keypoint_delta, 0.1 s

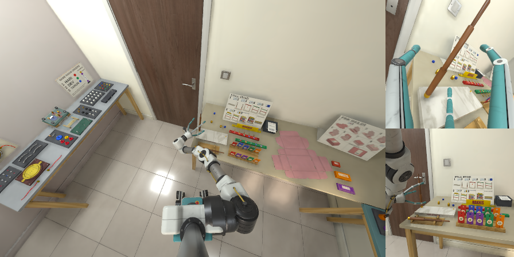R 74 1036 692, 71 -1 71, 71 -3 -71, 170, tips 0 -92 201, 81 47 201, -77 44 202. Base. Camera 1196, 0 85 53, 100 0 0

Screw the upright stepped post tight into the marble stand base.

R500500500497500504504500497t500497498i501501499m496503498 B500500500
